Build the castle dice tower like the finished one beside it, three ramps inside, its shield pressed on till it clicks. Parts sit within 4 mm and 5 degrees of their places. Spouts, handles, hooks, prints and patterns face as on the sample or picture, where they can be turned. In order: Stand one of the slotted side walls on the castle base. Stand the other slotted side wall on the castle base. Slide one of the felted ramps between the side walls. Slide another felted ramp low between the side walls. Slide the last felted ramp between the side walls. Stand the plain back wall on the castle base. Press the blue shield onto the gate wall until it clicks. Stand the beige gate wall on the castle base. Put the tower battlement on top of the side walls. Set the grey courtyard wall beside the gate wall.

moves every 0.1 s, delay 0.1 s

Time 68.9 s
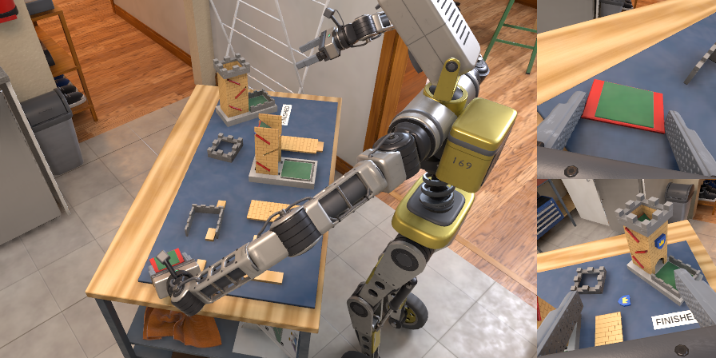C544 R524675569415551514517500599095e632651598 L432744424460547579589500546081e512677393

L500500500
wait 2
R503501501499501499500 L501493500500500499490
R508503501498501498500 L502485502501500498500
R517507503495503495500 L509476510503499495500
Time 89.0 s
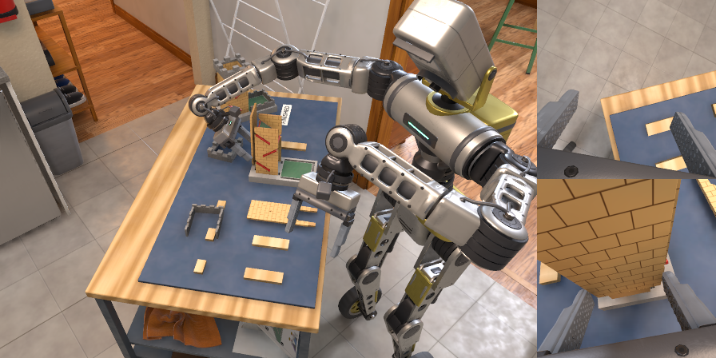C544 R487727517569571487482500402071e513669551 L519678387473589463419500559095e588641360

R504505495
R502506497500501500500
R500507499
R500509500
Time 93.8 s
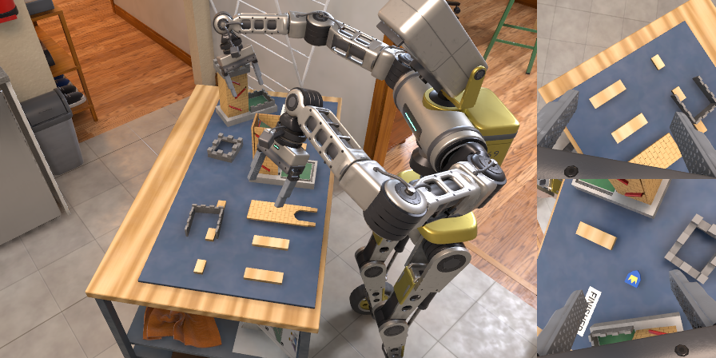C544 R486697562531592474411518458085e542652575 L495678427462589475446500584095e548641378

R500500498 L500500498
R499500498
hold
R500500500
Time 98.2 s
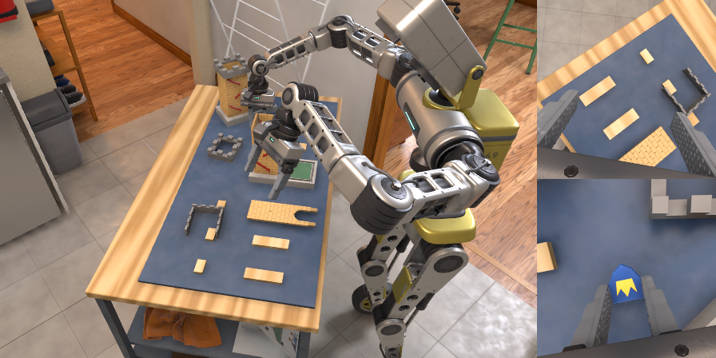C544 R489736561496597477401499514031e559664591 L494678429461589476448500585095e547641379

R482458470496491501500
R483458467496490501500
R485460465496489501500e481485482
R486461463495489502500e481485481
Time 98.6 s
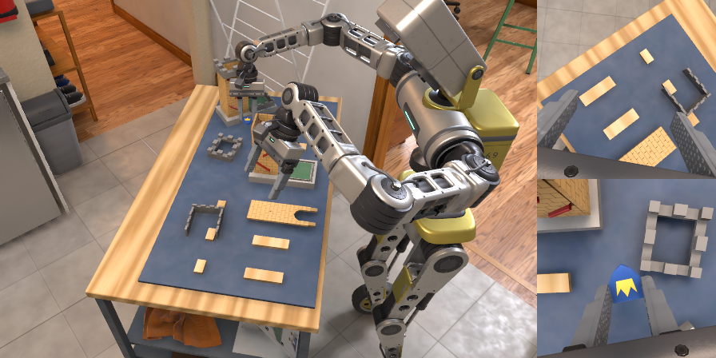C544 R480716545499596471400498497031e549658583 L494678429461589476448500585095e547641379

R488462461496488502500e483487480
R490465459496487503500e481489478
R492468457497486503500e484488477
R496471455497484503500e483489475
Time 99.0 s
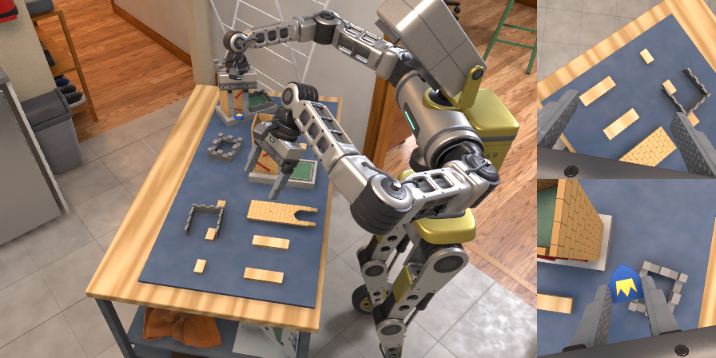C544 R476702530501594466402494480031e543653576 L494678429461589476448500585095e547641379

R500475452498482503500e484489473
R504483453499482504500
R507490455500482504500
R510499457500482503500
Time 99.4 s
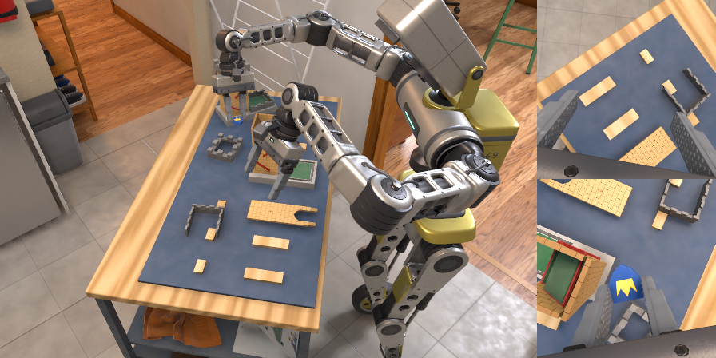C544 R477692509506593465412488455031e536649565 L494678429461589476448500585095e547641379

R512506459501482503500
R515513461502482503500
R517519463503481502500
R518526466504481502500
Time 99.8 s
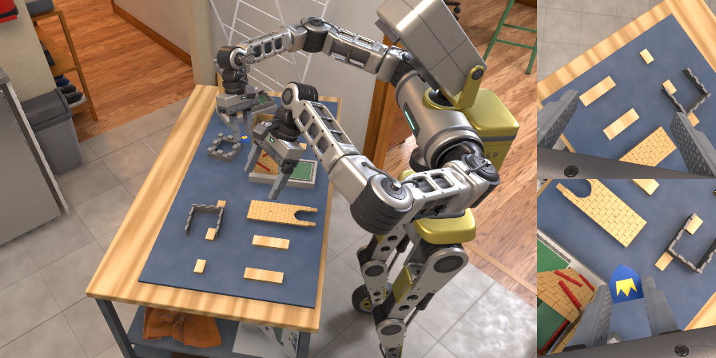C544 R483697489512595471431487429031e531650553 L494678429461589476448500585095e547641379

R519531468504482502500
R520536471505483501500e493509478
R520540474505482501500
R518544476505483501500
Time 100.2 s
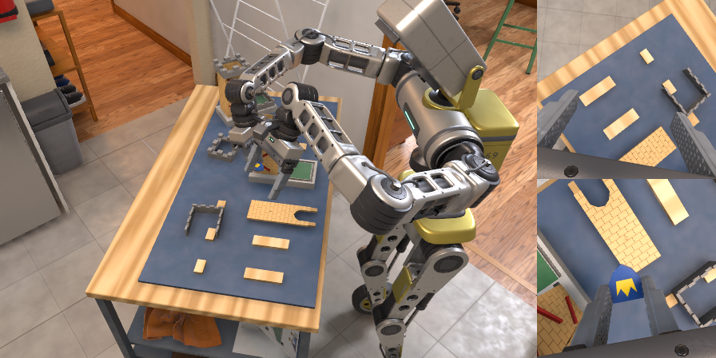C544 R491710477516597481451491413031e528653545 L494678429461589476448500585095e547641379

R517545479505484500500
R514543483505485500500
R511539487504486500500
R506528493503490500500
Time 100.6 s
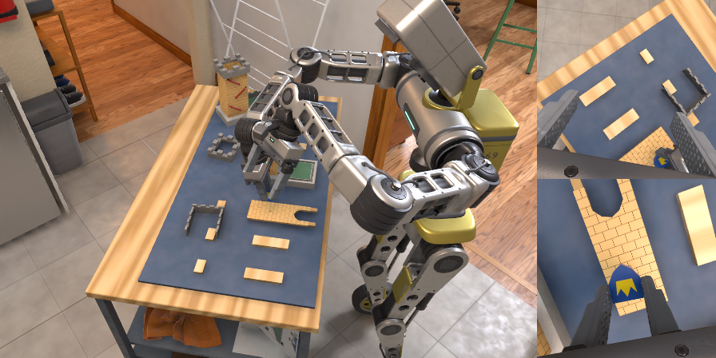C544 R499732468520598494476499403031e525664531 L494678429461589476448500585095e547641379

R502515497501495500500
R501506499500498500500
R500502500
hold
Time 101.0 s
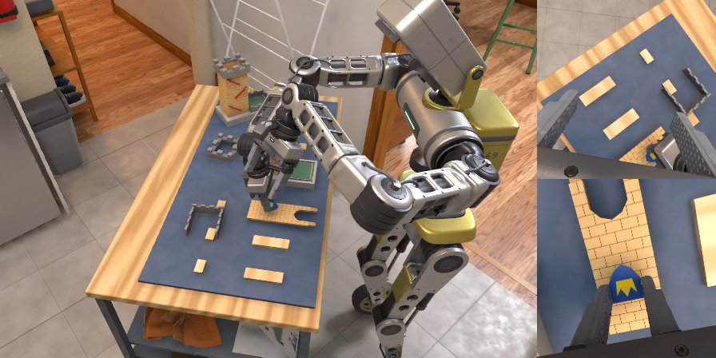C544 R499736467520598496481500402031e525666529 L494678429461589476448500585095e547641379

hold
R499504500
R499508501500499500500
R499510501
R499510500
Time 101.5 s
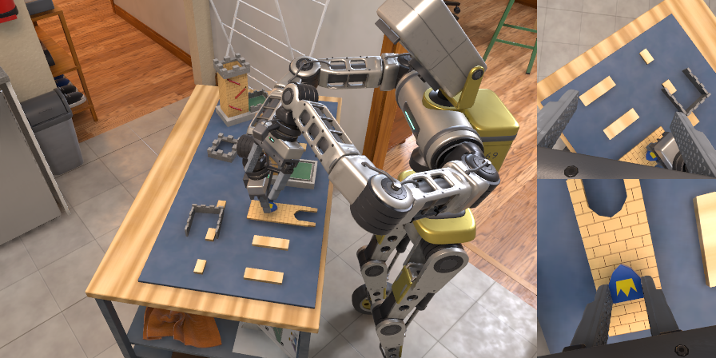C544 R499739467520598496482500402031e525668529 L494678429461589476448500585095e547641379

R499510500
R500511500
R500514500
R500517500501500500500
